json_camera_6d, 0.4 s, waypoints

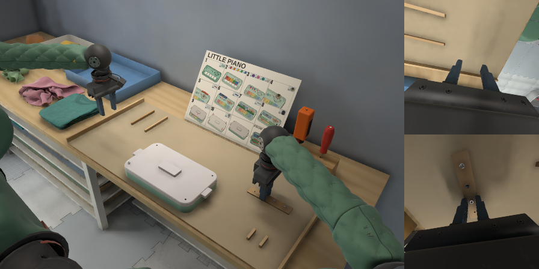R 199 186 1057, -1 81 59, -62 46 -63, 19. L -353 -94 1258, -1 81 59, -63 46 -63, 43. Camera 802, 1 -81 -59
{"right": {"position": [0.199, 0.186, 1.057], "rotation": [0.782, 0.374, -0.499, -0.624, 0.459, -0.633], "gripper": 0.019}, "left": {"position": [-0.353, -0.094, 1.258], "rotation": [0.779, 0.378, -0.500, -0.627, 0.456, -0.632], "gripper": 0.043}}

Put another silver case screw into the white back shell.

{"right": {"position": [0.199, 0.186, 1.057], "rotation": [0.776, 0.384, -0.500, -0.630, 0.453, -0.631], "gripper": 0.016}, "left": {"position": [-0.353, -0.094, 1.259], "rotation": [0.786, 0.370, -0.495, -0.618, 0.459, -0.638], "gripper": 0.043}}
